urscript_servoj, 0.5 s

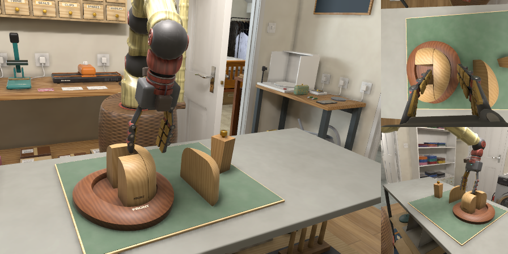R joints -6 35 15 67 -7 78 -13, 679 31 149, -25 -15 -96, -37 93 -5, 72. Torso joints 194. Base. Camera 1430 21 453, -94 15 -32, 14 99 6
servoj([-0.1002, 0.6053, 0.2623, 1.1682, -0.1246, 1.3665, -0.2346])
rq_move(116)
set_torso([0.194])
set_base([0.000, 0.000, 0.0000])

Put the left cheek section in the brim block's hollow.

servoj([-0.3003, 0.2140, 0.4278, 1.5348, -0.3012, 0.7843, 0.1155])
set_base([0.000, 0.000, -0.0002])
